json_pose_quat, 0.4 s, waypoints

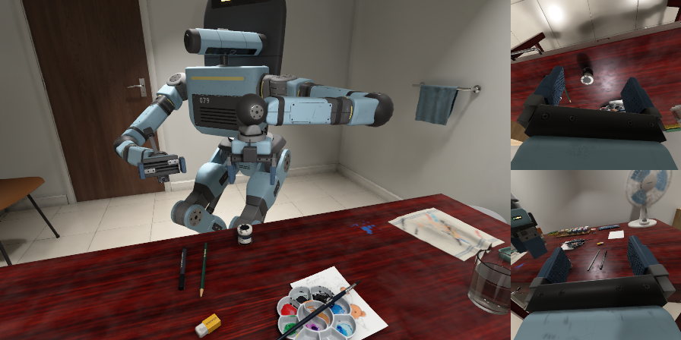R 657 197 912, 60 77 21, 79 -62 0, 94. L 563 417 894, 0 0 -100, -38 92 0, 93. Camera 1134 741 1163, -82 -45 -35, -48 88 -1
{"right": {"position": [0.657, 0.197, 0.912], "rotation": [0.340, -0.566, -0.275, -0.699], "gripper": 0.094}, "left": {"position": [0.563, 0.417, 0.894], "rotation": [0.001, -0.195, 0.981, 0.001], "gripper": 0.093}}

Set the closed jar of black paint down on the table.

{"done": true}
